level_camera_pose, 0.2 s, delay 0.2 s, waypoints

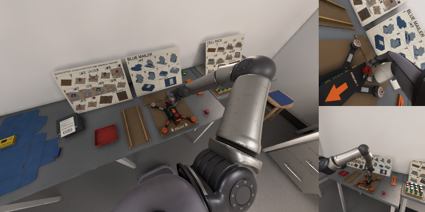R 68 592 454, 0 100 0, -68 0 74, 18, tips 11 21 104, 20 51 105, 5 52 105, -8 35 47. Base. Head -22 55. Camera 666, 0 82 57, 100 0 0
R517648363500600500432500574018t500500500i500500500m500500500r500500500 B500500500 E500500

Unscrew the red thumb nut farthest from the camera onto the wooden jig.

R517648363500600500405500468004t502513497i498493498m500495498 B500501500
